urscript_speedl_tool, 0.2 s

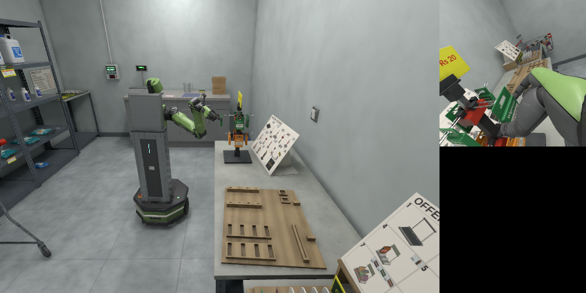R 7 434 1407, 89 45 -4, -2 -5 -100, 33, tips 14 13 124, 15 78 125, 6 45 63, -10 43 56. Base. Camera 1579, 0 42 91, 100 -1 0

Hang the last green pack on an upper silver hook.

speedl(in_tool([0.006, 0.004, 0.011, 0.02, -0.03, 0.05]), a=5)
rq_move(206)
set_thumb([0.000, 0.000, 0.000])
set_index([0.000, 0.000, 0.000])
set_middle([0.000, 0.000, 0.000])
set_ring([0.000, 0.000, 0.000])
set_base([0.000, 0.000, 0.00])
